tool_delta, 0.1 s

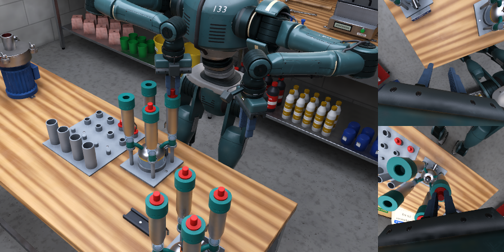R -28 629 1001, 0 100 0, 99 0 13, 16. L 190 643 831, 0 100 0, -27 0 96, 38. Base. Camera 949, 2 61 79, 100 -4 0

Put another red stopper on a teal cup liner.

R500500500500500500510 L500500500
